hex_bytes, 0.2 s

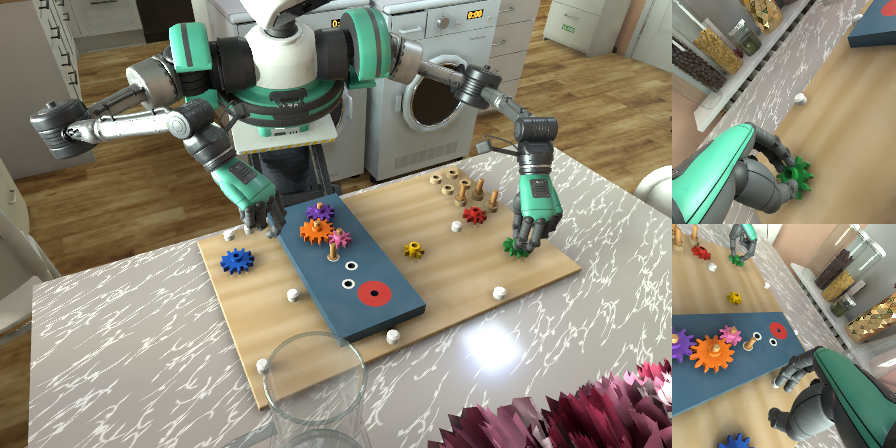R -136 543 637, 0 100 0, 87 0 -49, 27, tips 15 26 124, 24 68 125, 6 68 125, -10 40 66, -21 39 60. L 375 637 700, 0 100 0, -2 0 100, 15, tips 15 -31 124, 24 -60 125, 6 -61 125, -10 -40 65, -21 -39 58. Base. Camera 1447, 0 65 76, 100 0 0

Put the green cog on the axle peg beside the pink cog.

800800800800800800B6480080080080080080080080080080080080080080080082E7F97377FE80180EFFF8008008007FF80D7FA8008008008008057F18037FC7ED800800800
